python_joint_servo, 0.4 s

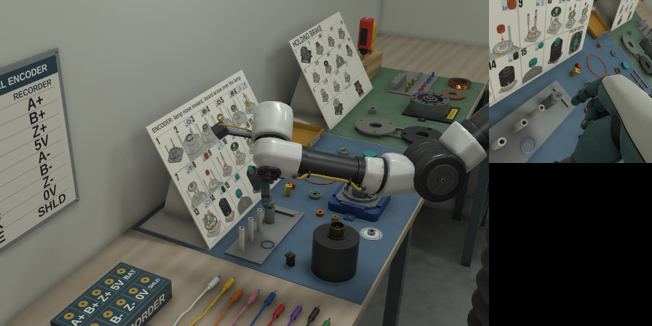R joints 41 -7 63 -43 -109 92, 540 -280 147, 0 0 -100, -18 -98 0, 57, tips 15 -2 125, 16 95 125, 6 44 75, -10 40 66, -21 39 60. Torso joints 453. Base. Camera 622 848 797, -2 -89 -46, -100 3 0
arm.servo_j([0.710, -0.117, 1.102, -0.758, -1.900, 1.608])
arm.gripper.move(0.057)
arm.move_thumb(0.015, -0.002, 0.125)
arm.move_index(0.016, 0.095, 0.125)
arm.move_middle(0.006, 0.044, 0.075)
arm.move_ring(-0.010, 0.040, 0.066)
arm.move_little(-0.021, 0.039, 0.060)
torso.move(0.453)
base.move(0.000, 0.000, 0.000)

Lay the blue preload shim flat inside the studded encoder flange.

arm.servo_j([0.696, -0.116, 1.082, -0.752, -1.875, 1.631])
arm.gripper.move(0.032)
arm.move_thumb(0.016, 0.015, 0.107)
arm.move_index(0.015, 0.079, 0.109)
arm.move_middle(0.006, 0.044, 0.074)
arm.move_ring(-0.010, 0.040, 0.067)
